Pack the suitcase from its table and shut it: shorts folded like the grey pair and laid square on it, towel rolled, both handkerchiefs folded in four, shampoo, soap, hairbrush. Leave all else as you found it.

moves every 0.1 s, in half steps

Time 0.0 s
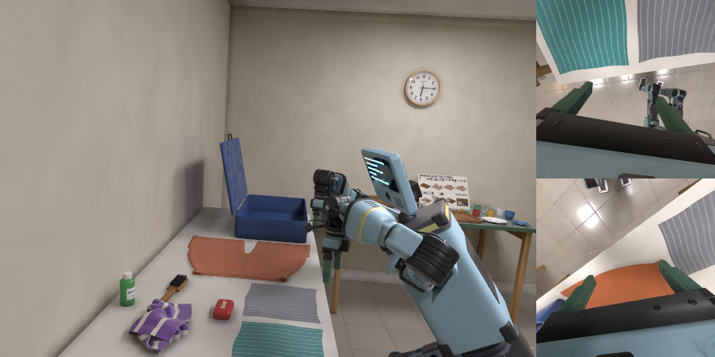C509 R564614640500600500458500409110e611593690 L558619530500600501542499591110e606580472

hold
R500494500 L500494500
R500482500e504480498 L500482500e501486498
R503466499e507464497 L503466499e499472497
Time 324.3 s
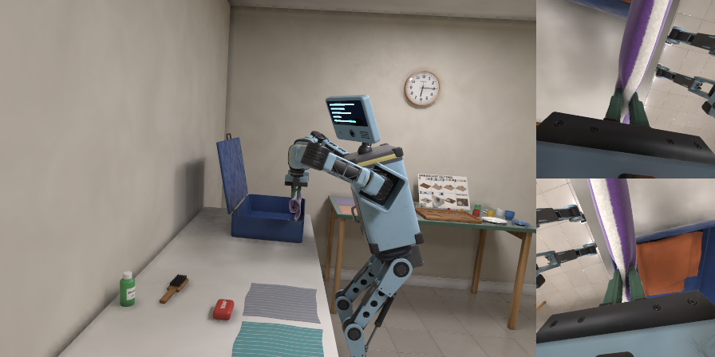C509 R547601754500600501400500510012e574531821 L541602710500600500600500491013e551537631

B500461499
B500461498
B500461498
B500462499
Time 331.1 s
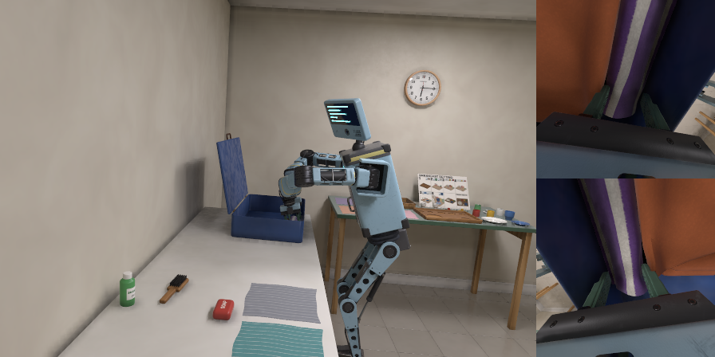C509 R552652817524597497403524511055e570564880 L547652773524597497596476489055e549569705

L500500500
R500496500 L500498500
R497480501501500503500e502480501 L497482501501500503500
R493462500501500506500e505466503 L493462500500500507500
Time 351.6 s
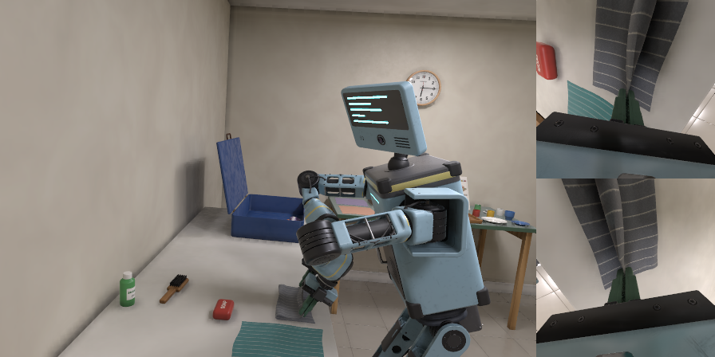C509 R545663602451587505413451508002e550571659 L541663549451587505587549492002e539580484

R506506499
hold
L500500500500500500500
R500500500500500500523 L500500500500500500523
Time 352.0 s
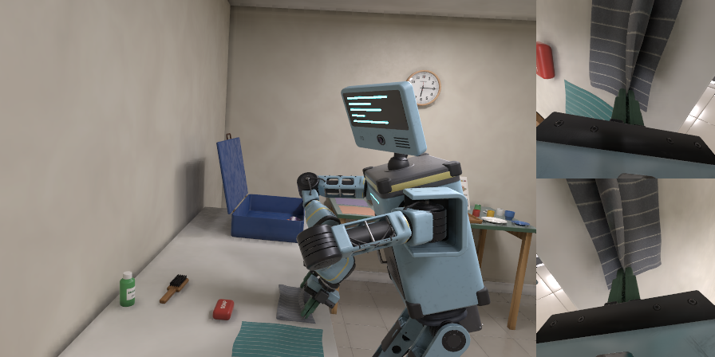C509 R546663602450587505414450508004e550572659 L542664549450587505586550492003e539581484

R502496501501500496500 L501496498499500497500
R504494501499500490500 L503494499500500493500
R507496497498500484500 L507496500499500483500
R511502498498500477500 L513502499498500474500
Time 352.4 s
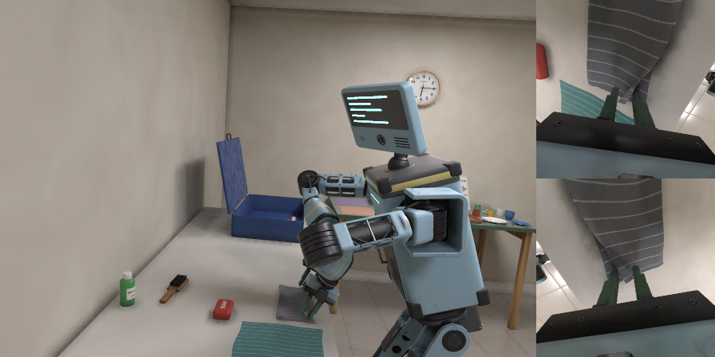C509 R547663602458591504410458508025e550570660 L543663548459591504590542491025e539579482

R514504500497500472500e504478512 L516504498497500472500
R517504499497500469500 L517504499497500469500
R518504498497500469500 L520502499498500467500
R521504497497500469500 L523504498498500470500
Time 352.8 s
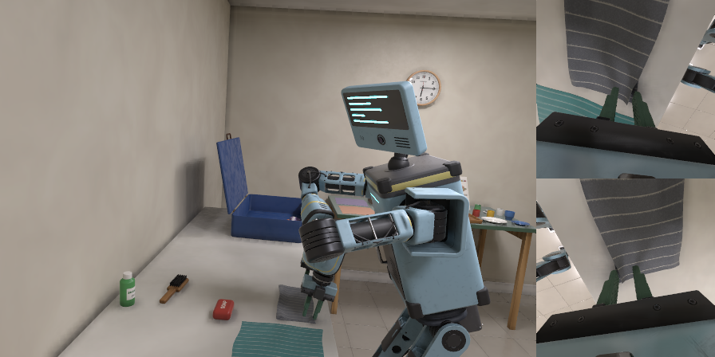C509 R551664601480598502402480509025e551567663 L547664548481598502598520491025e540576480

R523502498496500471500 L523502498499500473500
R523502498496500473500 L523502498499500473500e500490500
R521504497499500480500 L521502497498500477500
R519502496500500486500 L521502497498500484500
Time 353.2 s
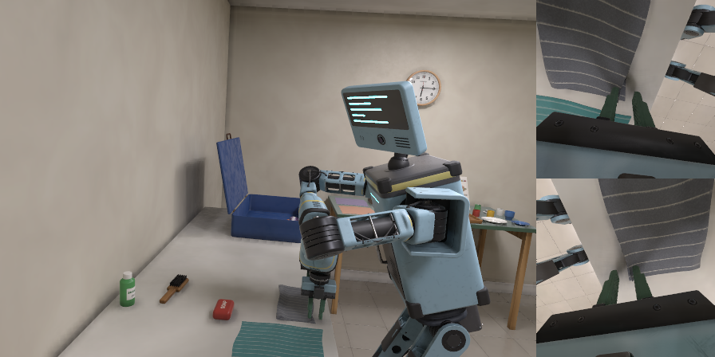C509 R556664601498600500400498509025e552566664 L552664547498600500600502491025e540574480

R518494498 L518494498
R516482498499500497500 L516484498
R513472499e501476503 L513472499
R510468499 L508468498
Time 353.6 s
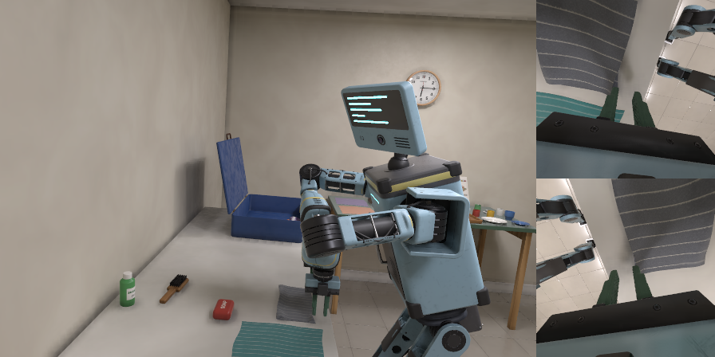C509 R559660601500600500400500509025e552564665 L555660547500600500600500491025e540572479

R504478498 L503478499
R500492500 L502492501
hold
hold
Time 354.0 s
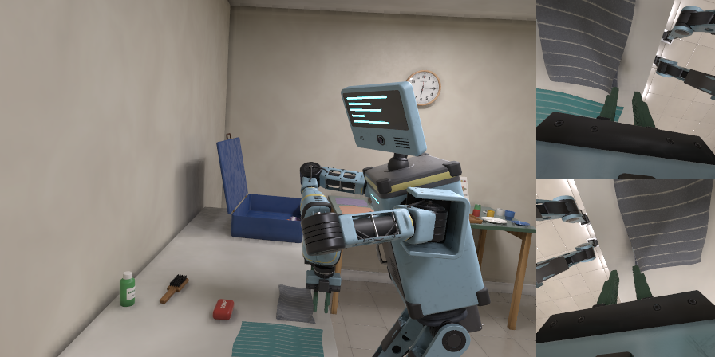C509 R559658600500600500400500509025e552561665 L555658547500600500600500491025e540571478

R493496500500508500520 L498498499500494500520
R484492502500514500500 L497494501500486500500
R476490503501522498500 L497490501500478500500
R472488503501528498500 L497490501502472501500
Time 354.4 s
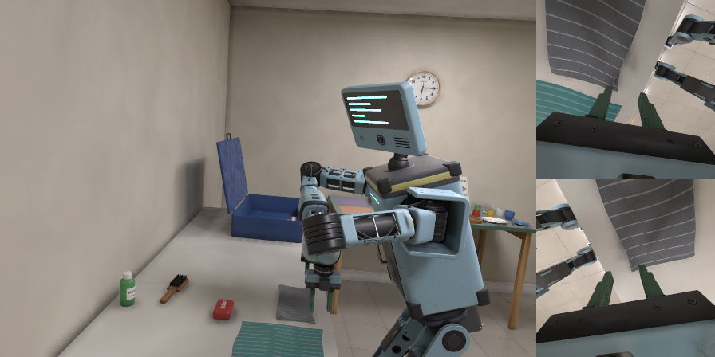C509 R556656601501600500402501519045e553561666 L555657547500600500600500500045e540571478

R469488503501532498500 L496490502501470503500
R469488503501532498500 L496490502501470503500e500496500
R469490503500532500500 L495490504502470501500e501494498
R470490502500530500500 L495492504500470500500
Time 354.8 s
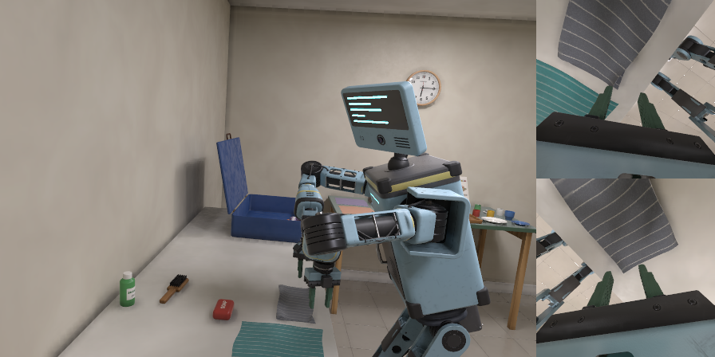C509 R549653602501600501411501545045e553560668 L554654548498600501597502526045e541570477

R473492501501530498500 L495492504500470500500
R474494502501532498500 L495494504502470501500
R473494501501532498500e500494500 L497494505502470501500
R474494499499530497500e499494497 L497494505501470503500
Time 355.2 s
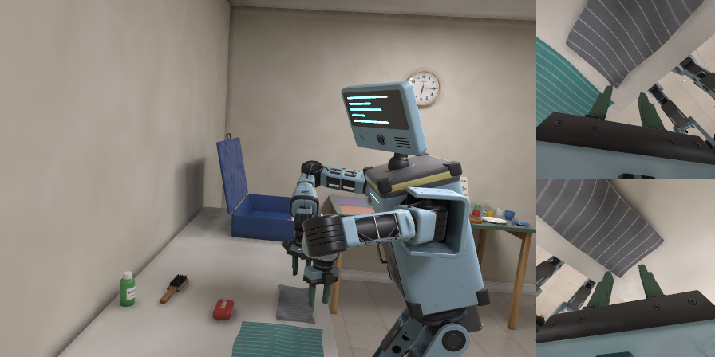C509 R543652602503600501424502565045e554560668 L553653549497600501588502548045e541571476

R476494500500530500500 L495496504501470503500
R477496502500532500500 L497498505500470500500
R478498500501532498500 L496496507500470500500
R478498497501530498500 L494498508502470501500
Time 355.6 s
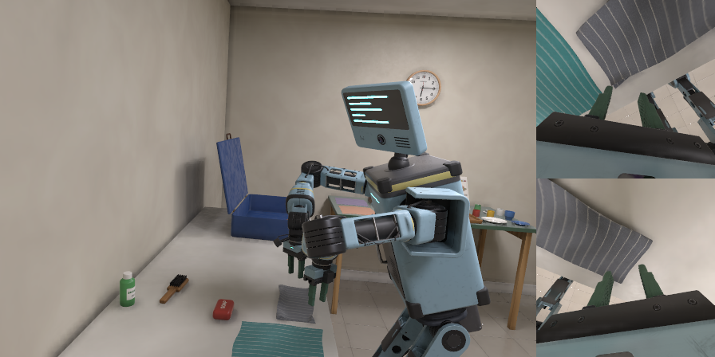C509 R538651602504600500441502581045e553560667 L552652550496600501575502567045e541573477

R479498498501530498500 L496500507502470501500
R479498498501530498500 L496498507501470503500
R481500497501530498500 L494498508501470503500
R482500495501530498500 L493500510502470501500e496502509
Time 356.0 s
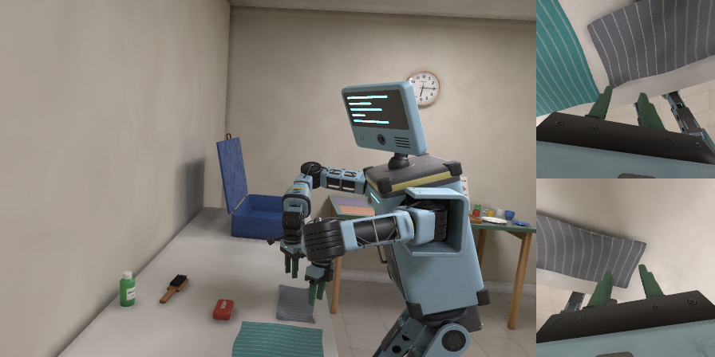C509 R533651601506600500462502592045e553561666 L551652552495600501557503582045e540574478

R481502492501530498500 L494502513503470502500
R480504487502530497500 L492502516502470504500
R481506478502528497500 L491504521502468504500
R480506472502528497500e489504466 L493506524503468502500
